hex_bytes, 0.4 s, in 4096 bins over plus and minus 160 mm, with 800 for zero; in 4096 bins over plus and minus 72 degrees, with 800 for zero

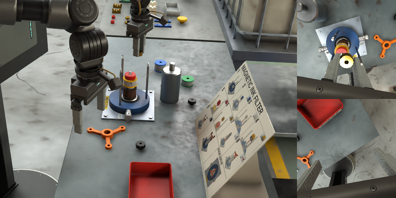R -120 663 963, 0 100 0, -39 0 -92, 110. L 1 696 1442, -1 100 0, -49 -1 -87, 26. Base. Camera 947, 3 53 85, 100 -5 0

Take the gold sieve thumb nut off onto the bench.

800800800800800800000C6B901A9A8068017FFFFF800800800
